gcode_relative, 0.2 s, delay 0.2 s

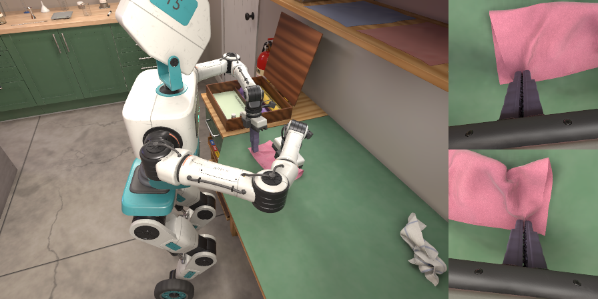R 452 -55 25, -7 16 -98, 40 -90 -18, 3. L 376 110 25, 7 -15 -99, 41 -89 17, 3. Base. Camera 215 -790 812, 2 75 -66, 100 -4 -1

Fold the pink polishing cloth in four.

T1 G91 G1 X0.2 Y0.0 Z-1.0 A0.0 B0.0 C0.0 S5.5
T2 G91 G1 X0.0 Y0.0 Z0.0 A0.0 B0.0 C0.0 S5.7
